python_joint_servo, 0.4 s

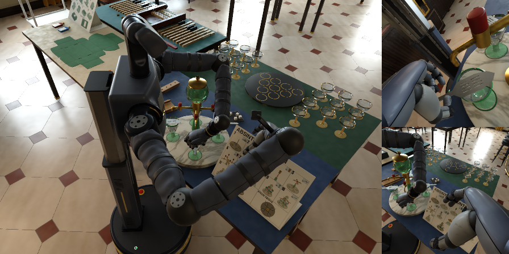R joints 102 69 -76 92 137 -91 -13, 430 -281 522, -42 27 -87, 54 84 0, 80, tips 15 -1 125, 24 94 125, 6 94 125, -10 41 66, -22 39 59. L joints 84 12 -114 105 119 -74 -98, 270 27 167, -4 9 -100, 100 -4 -4, 13, tips 17 -27 107, 18 -66 108, 6 -44 74, -10 -42 64, -22 -39 59. Torso joints 780. Base. Camera 189 -892 1193, 5 71 -70, 100 -5 2
right.servo_j([1.776, 1.208, -1.329, 1.604, 2.390, -1.595, -0.220])
right.gripper.move(0.080)
right.move_thumb(0.015, -0.001, 0.125)
right.move_index(0.024, 0.094, 0.125)
right.move_middle(0.006, 0.094, 0.125)
right.move_ring(-0.010, 0.041, 0.066)
right.move_little(-0.022, 0.039, 0.059)
left.servo_j([1.473, 0.206, -1.993, 1.830, 2.074, -1.291, -1.717])
left.gripper.move(0.013)
left.move_thumb(0.017, -0.027, 0.107)
left.move_index(0.018, -0.066, 0.108)
left.move_middle(0.006, -0.044, 0.074)
left.move_ring(-0.010, -0.042, 0.064)
left.move_little(-0.022, -0.039, 0.059)
torso.move(0.780)
base.move(0.000, 0.000, 0.000)

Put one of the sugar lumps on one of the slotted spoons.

right.move_index(0.023, 0.095, 0.125)
right.move_middle(0.006, 0.091, 0.125)
right.move_ring(-0.010, 0.041, 0.065)
right.move_little(-0.021, 0.039, 0.060)
left.servo_j([1.489, 0.211, -1.974, 1.844, 2.090, -1.306, -1.706])
left.move_thumb(0.017, -0.026, 0.107)
left.move_middle(0.006, -0.044, 0.073)
left.move_ring(-0.010, -0.040, 0.066)
left.move_little(-0.021, -0.039, 0.060)
